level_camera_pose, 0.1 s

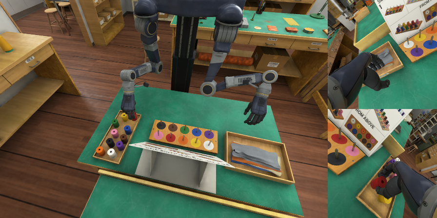R -187 736 566, 0 100 0, -3 0 -100, 30, tips 15 23 124, 24 67 125, 6 69 126, -10 43 56, -22 42 51. L 470 684 506, -12 99 2, 22 0 98, 47, tips 15 -16 124, 21 -78 125, 4 -78 125, -13 -78 122, -28 -80 109. Base. Camera 836, 0 77 64, 100 0 0
R453684391500600500497500400030t500500500i500500500m500500500r500500500l500500500 L617671376488599502522500598047t500500500i500500500m500500500r500500500l500500500 B500500500

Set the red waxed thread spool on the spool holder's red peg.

R460678388500600500500500400016t501512498i499495499m500494498l501499501 L617671376488599502522500598046
